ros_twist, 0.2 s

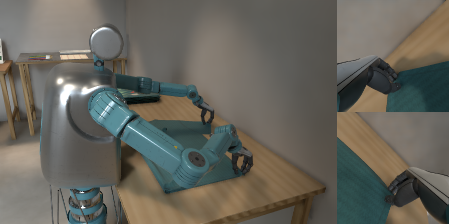R 614 -250 16, 0 0 -100, 100 0 0, 16, tips 15 30 125, 21 60 126, 4 61 125. L 740 255 17, 0 0 -100, -100 0 0, 15, tips 15 -31 125, 21 -61 126, 4 -61 126. Base. Camera -55 -1044 649, 36 86 -36, 93 -38 3

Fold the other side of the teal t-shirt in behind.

right_twist: {linear: {x: -0.009, y: 0.002, z: 0.000}, angular: {x: 0.00, y: 0.00, z: 0.00}}
right_gripper: {position: 0.006}
right_thumb: {thumb_x: -0.002, thumb_y: 0.013, thumb_z: 0.000}
right_index: {index_x: 0.000, index_y: -0.016, index_z: 0.001}
right_middle: {middle_x: 0.000, middle_y: -0.014, middle_z: 0.000}
left_twist: {linear: {x: -0.008, y: 0.000, z: 0.000}, angular: {x: 0.00, y: 0.00, z: 0.00}}
left_gripper: {position: 0.005}
left_thumb: {thumb_x: 0.000, thumb_y: -0.017, thumb_z: 0.001}
left_index: {index_x: 0.000, index_y: 0.017, index_z: 0.000}
left_middle: {middle_x: 0.000, middle_y: 0.017, middle_z: 0.000}
cmd_vel: {linear: {x: 0.000, y: 0.000}, angular: {z: 0.00}}
